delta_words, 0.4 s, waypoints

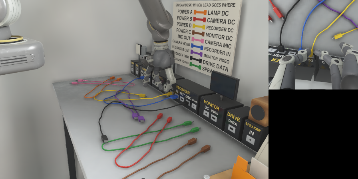R 127 338 971, 10 99 6, -54 0 84, 10, tips 0 -19 174, 30 94 176, 0 14 176, -30 95 176. Base. Camera 1267, 0 34 94, 100 0 0

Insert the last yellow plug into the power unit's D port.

R left 66 up 9 away 37 tipnear 1 cw 25 tipleft 4 open 10t500496501i500527483m500506501r500528482 B500500500
